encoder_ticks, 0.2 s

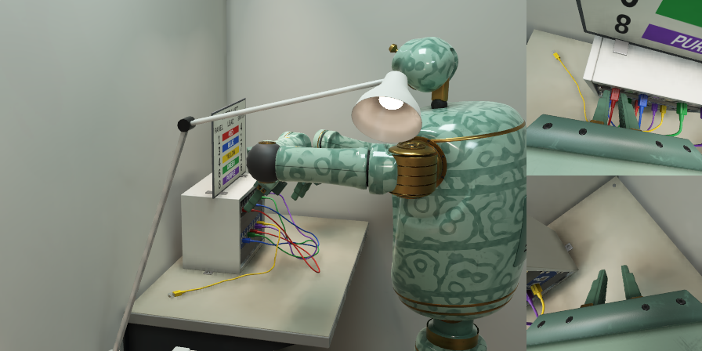R joints 54 49 -47 108 75 -106 -94, 562 -304 952, 49 -10 -87, -18 -98 1, 26. L joints 97 14 -94 97 89 -109 -47, 556 32 1004, 56 13 -82, 22 -98 0, 17. Torso joints 326. Base. Camera -279 1590 1534, 44 -86 -24, -89 -46 0
2668,2604,1518,3274,2905,837,983,26,3147,2202,974,3148,3061,803,1508,17,326,0,0,2048

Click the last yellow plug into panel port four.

2668,2605,1518,3274,2905,837,983,26,3168,2204,977,3164,3094,782,1531,17,326,0,0,2048
